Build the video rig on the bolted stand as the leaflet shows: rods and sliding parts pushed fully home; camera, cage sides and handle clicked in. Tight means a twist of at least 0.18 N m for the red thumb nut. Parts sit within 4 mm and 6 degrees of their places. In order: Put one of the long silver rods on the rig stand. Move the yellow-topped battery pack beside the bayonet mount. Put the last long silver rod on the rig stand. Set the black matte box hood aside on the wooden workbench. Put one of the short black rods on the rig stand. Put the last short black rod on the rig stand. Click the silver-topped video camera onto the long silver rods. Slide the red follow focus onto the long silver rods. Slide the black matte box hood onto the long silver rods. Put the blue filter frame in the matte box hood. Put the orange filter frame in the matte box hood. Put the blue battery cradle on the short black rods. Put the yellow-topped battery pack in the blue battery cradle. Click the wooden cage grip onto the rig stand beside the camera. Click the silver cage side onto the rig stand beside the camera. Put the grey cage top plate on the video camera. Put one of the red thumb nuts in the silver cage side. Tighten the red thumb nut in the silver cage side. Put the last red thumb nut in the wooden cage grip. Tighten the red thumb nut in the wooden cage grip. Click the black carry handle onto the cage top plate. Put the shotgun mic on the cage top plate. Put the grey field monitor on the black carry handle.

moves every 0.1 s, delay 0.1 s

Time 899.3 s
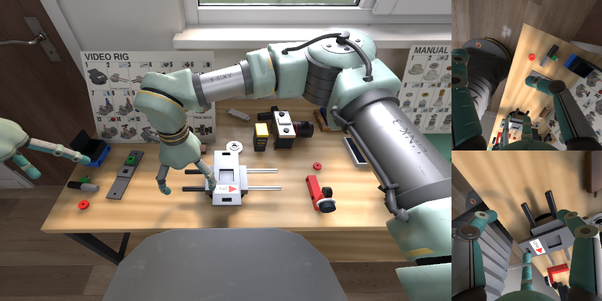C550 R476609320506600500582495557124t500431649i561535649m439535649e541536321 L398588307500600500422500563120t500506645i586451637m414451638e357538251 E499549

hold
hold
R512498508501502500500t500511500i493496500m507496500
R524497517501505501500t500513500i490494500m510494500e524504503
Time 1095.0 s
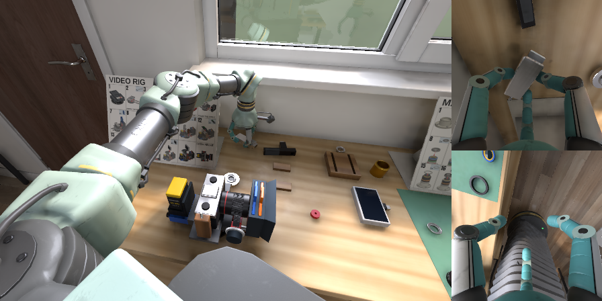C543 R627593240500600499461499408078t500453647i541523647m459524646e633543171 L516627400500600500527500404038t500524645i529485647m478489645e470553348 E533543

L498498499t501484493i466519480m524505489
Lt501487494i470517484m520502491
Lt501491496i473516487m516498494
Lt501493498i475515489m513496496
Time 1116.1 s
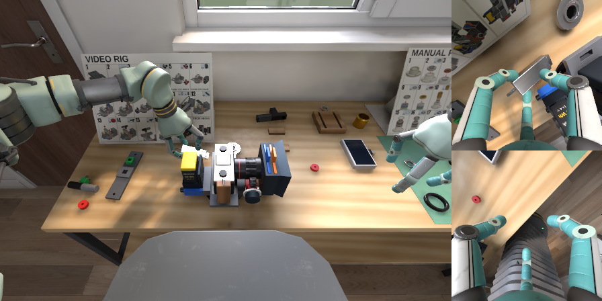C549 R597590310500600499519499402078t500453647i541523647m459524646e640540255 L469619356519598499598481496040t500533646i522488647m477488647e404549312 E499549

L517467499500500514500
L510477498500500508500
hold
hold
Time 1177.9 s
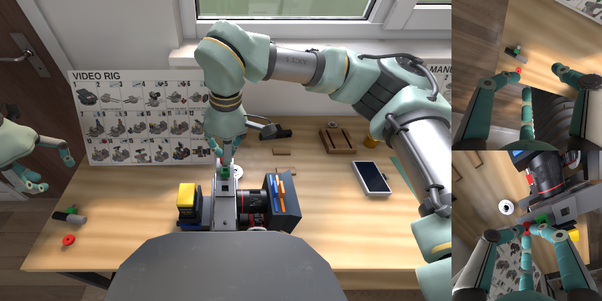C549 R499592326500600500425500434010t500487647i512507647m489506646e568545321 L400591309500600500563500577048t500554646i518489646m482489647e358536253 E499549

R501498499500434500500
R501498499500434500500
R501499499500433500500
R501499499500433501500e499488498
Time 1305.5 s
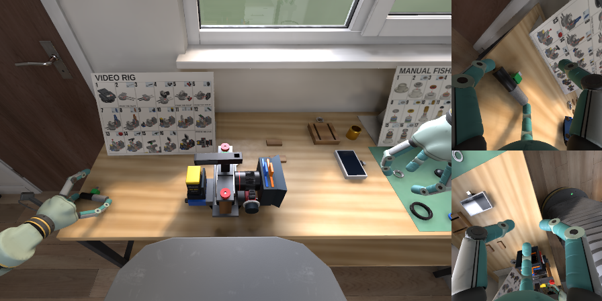C549 R598591311500600500424500435049t500468646i528517647m472516647e641542256 L391643330515545588508411545115t500566647i557467647m443467647e355560243 E499549

hold
Li500499500
hold
Lm500499500
hold
Li499498500m500498499
hold
Lt500496500i496500500m503500500
Lt500488500i489505500m510505500
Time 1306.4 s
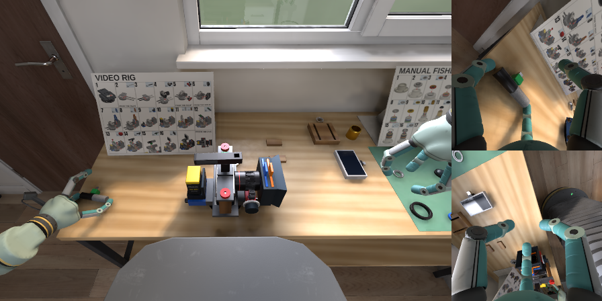C549 R598591311500600500424500435049t500468646i528517647m472516647e641542256 L391643331515545588508411545115t500566647i557468647m443468646e355562244 E499549

Lm511506500
Lt500498500i495503500m505503500
Lt500488500i479512499m522512499
Lt500472496i459523491m541523491
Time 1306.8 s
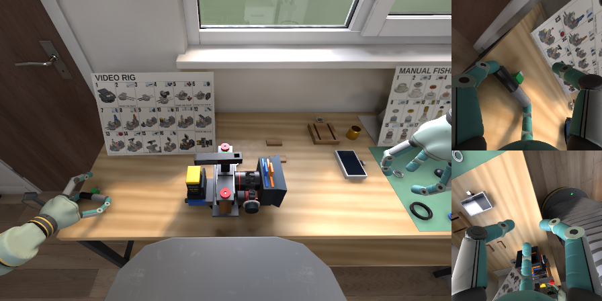C549 R598591311500600500424500435049t500468646i528517647m472516647e641542256 L391644331515546588508411545100t500556647i551471647m449472646e355562244 E499549

Lt500460490i446529479m554529479
Lt500472492i447523480m553523480
Lt500524503i497489500m503488500
Lt500534507i497482501m503481501
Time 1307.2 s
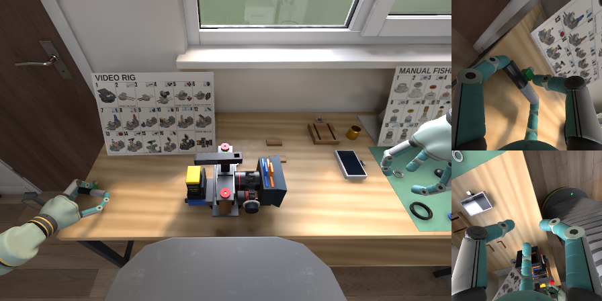C549 R598591311500600500424500435049t500468646i528517647m472516647e641542256 L391644331515545588508411545063t500519639i550491645m451491645e355562244 E499549

Li496480501m503480501
Li494489500m505489500
Li492493499m507494499
Li491497499m508497499
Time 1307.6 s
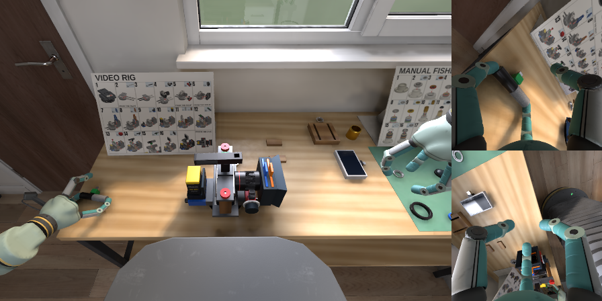C549 R598591311500600500424500435049t500468646i528517647m472516647e641542256 L391644331515545588508411545099t500553646i551469646m449469646e355562244 E499549

Li491499500m509499500
Li490501500m510501500
Li489502500m511503500
Li488504501m512504501
Li487505501m513505501
Li486505501m514505501
Li486505500m515505500
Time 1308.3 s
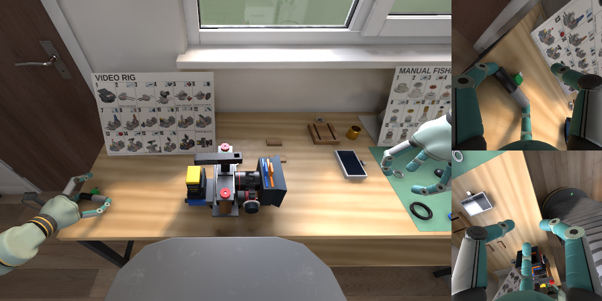C549 R598591311500600500424500435049t500468646i528517647m472516647e641542256 L391644331515546588508411545098t500553646i550469646m449469646e355562244 E499549

Li485505500m516506500
Li484505500m517506500
Li483506499
Li482505499m518505499
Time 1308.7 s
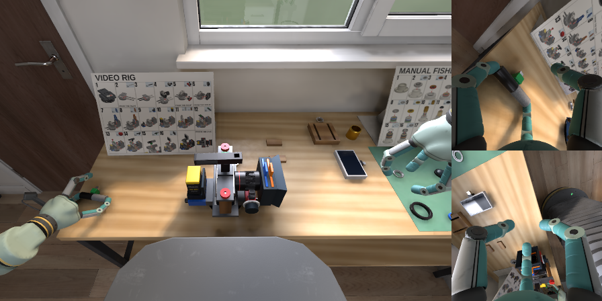C549 R598591311500600500424500435049t500468646i528517647m472516647e641542256 L391644331515546588508411545097t500553646i551471647m450472647e355562244 E499549

Li481505499m519505499
Li480505499
Li479505499m520505499
Lm521505498
Li478505498m522505498
L500498499i477505498m523505498
L500489499i476505498m523504498
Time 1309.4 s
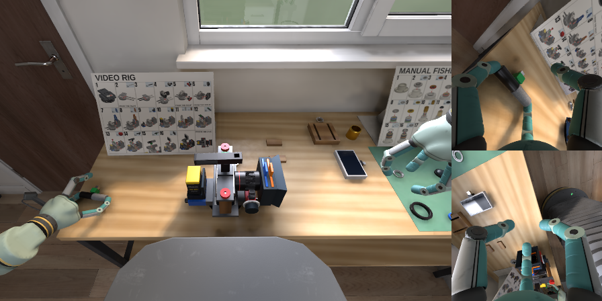C549 R598591311500600500424500435049t500468646i528517647m472516647e641542256 L391644331515545588508411545095t500553646i550473647m450473647e355562244 E499549

L500478499m524504498
L500469499i475505497m525504497
L500468499i474505497m526504497
L500476499i473506497
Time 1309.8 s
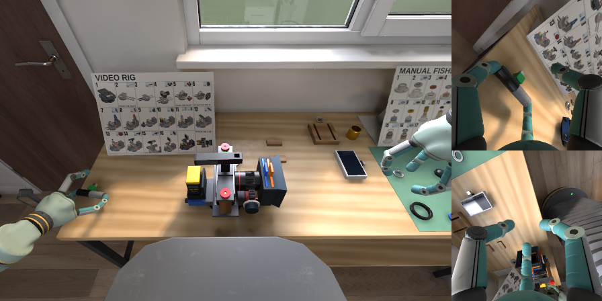C549 R598591311500600500424500435049t500468646i528517647m472516647e641542256 L391638331515546588508411545095t500553646i550473646m450473647e355559241 E499549

Lm527505497
Li472506497m528505497
Li471506496m529504496
hold
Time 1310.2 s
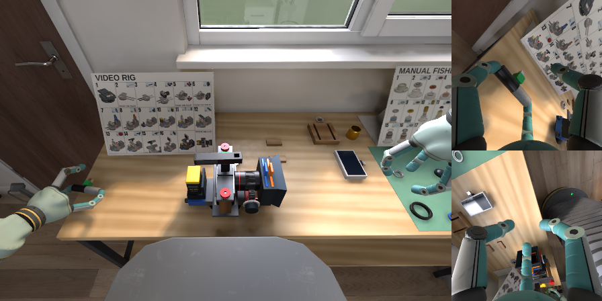C549 R598591311500600500424500435049t500468646i528517647m472516647e641542256 L391632331515546588508411545095t500553646i550473646m450473646e354556238 E499549

Li470506496m530505496
Li469506496m531505496
Lm531505495
Li468506495m532505495
L501498498i467506495m533505495
L502492494i466506495
L504484487m534504494
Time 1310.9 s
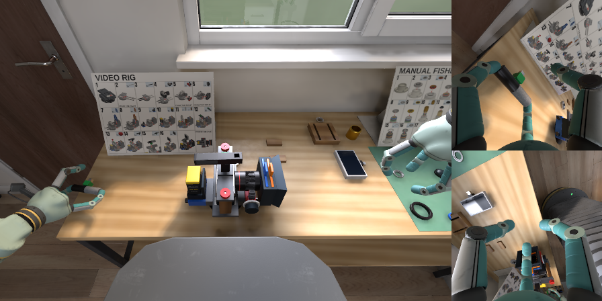C549 R598591311500600500424500435049t500468646i528517647m472516647e641542256 L391632331515545588508411545095t500553646i550473646m450473646e354556238 E499549

L505478483i465506494
L506477481i464506494m535505494
L505483486m536505494
Li463506493
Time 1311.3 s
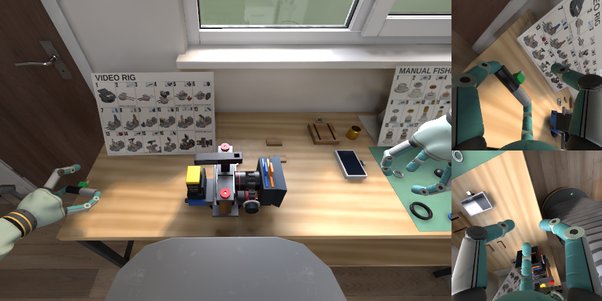C549 R598591311500600500424500435049t500468646i528517647m472516647e641543256 L393626325515545588508411545095t500553646i550473646m450473646e353552232 E499549

Li462506493m537505493
Lm538505493
Li461507493
L500498499i460507492m539505492
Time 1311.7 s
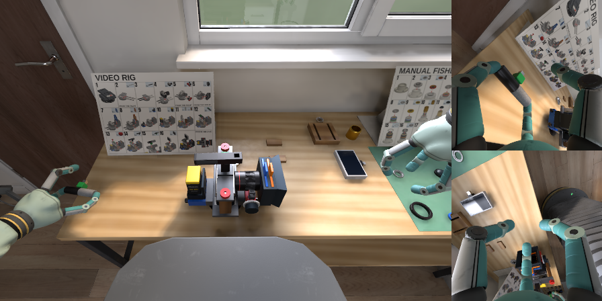C549 R598591311500600500424500435049t500468646i528517647m472516647e641542256 L393625324515545588508411545095t500553646i550473646m450473646e353551230 E499549

hold
Li459507492m540505492
B500501499
L500499499i458507491m541506491 B500503497
Li457507491m542506491 B500504495
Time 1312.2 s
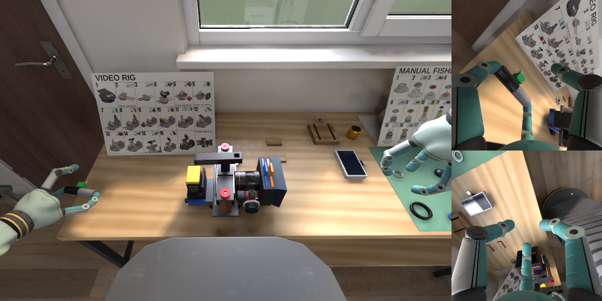C549 R598591311500600500424500435049t500468646i528517647m472516647e641542256 L393624325515545588508411545095t500553646i550473646m451473646e353551230 E499549

B500506494
Li456507490m543506490 B500507493
Li455507490 B500508491
Lm544506490 B500509490
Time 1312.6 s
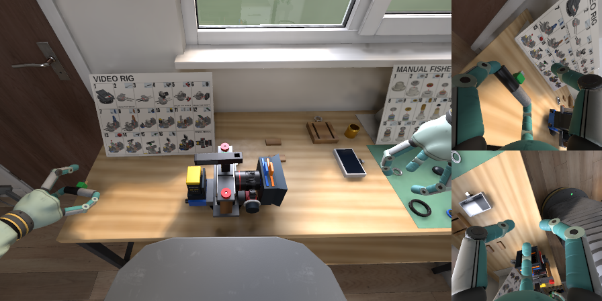C549 R598591311500600500424500435049t500468646i528517647m472516647e641542256 L393624324515545588508411545095t500553646i550473646m451473646e353551230 E499549

Li454507490 B499510489
B499510489
Li453507489m545507489 B500510488
B500510488
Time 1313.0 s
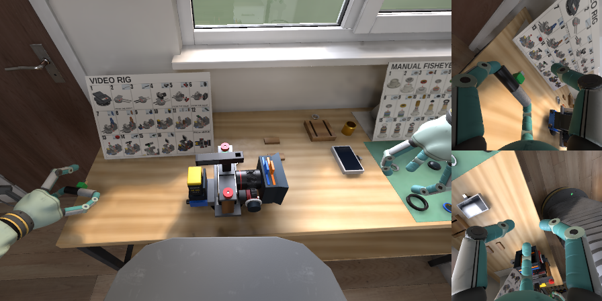C549 R598591311500600500424500435049t500468646i528517647m472516647e641542256 L393625324515545588508411545095t500553646i550473646m451473646e353551230 E499549

Lm546507489 B500511488
B500510489
Li453507489m547507489 B500510490
B500509491
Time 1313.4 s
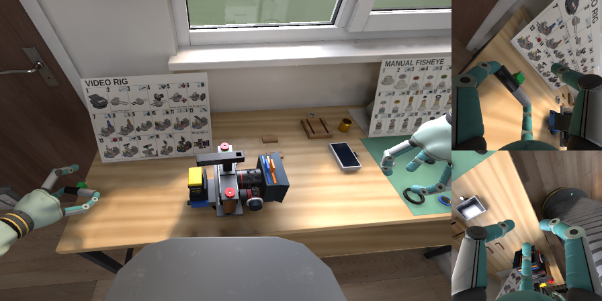C549 R598591311500600500424500435049t500468646i528517647m472516647e641542256 L393625324515545588508411545095t500553646i550473646m451473646e353551230 E499549

B500508491
Li453506489 B500506492
Li452506489m547506489 B499505494
B500504496
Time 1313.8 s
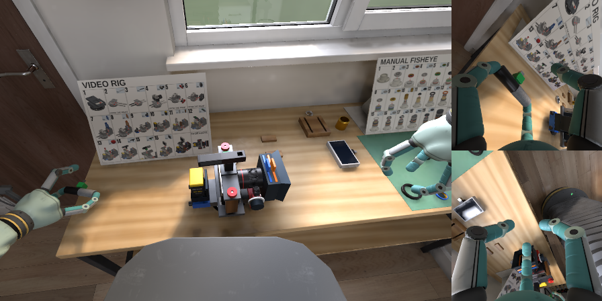C549 R598591311500600500424500435049t500468646i528517647m472516647e641542256 L393625324515545588508411545095t500553646i550473646m451473646e354551230 E499549

B500503497
hold
B500501499
B500502498
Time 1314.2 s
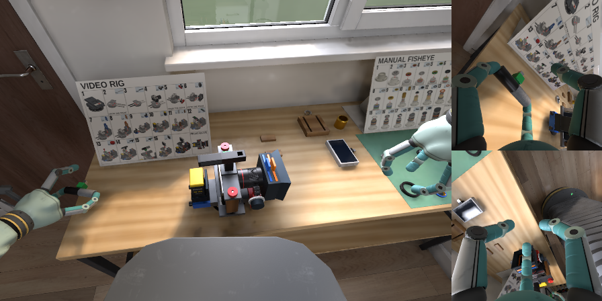C549 R598591311500600500424500435049t500468646i528517647m472516647e641542256 L393625324515545588508411545095t500553646i550472646m451472646e353551230 E499549

B500503496
Lm548506489 B500505495
Li452506489 B500506493
B500508492
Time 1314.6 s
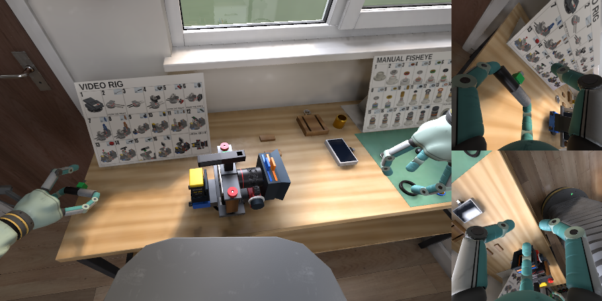C549 R598591311500600500424500435049t500468646i528517647m472516647e641542256 L393624324515545588508411545095t500553646i550472646m451472646e353551230 E499549

B499509490
Lm548506488 B499510490
B500510489
B500510489
